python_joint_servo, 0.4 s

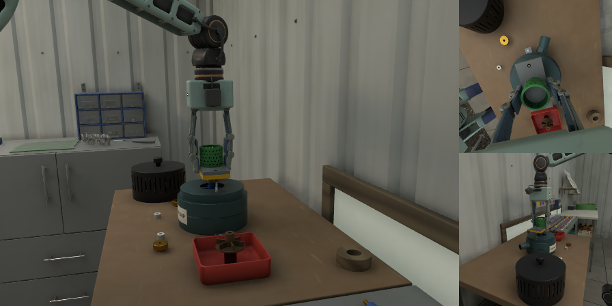R joints -9 33 15 79 -9 69 -64, 559 185 143, 0 0 -100, 100 -2 0, 58. Torso joints 278. Camera 409 -653 326, 22 96 -19, 97 -23 -2
arm.servo_j([-0.165, 0.578, 0.262, 1.376, -0.155, 1.208, -1.112])
arm.gripper.move(0.058)
torso.move(0.278)

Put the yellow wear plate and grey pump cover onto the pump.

arm.servo_j([-0.165, 0.587, 0.261, 1.392, -0.157, 1.183, -1.109])
arm.gripper.move(0.049)
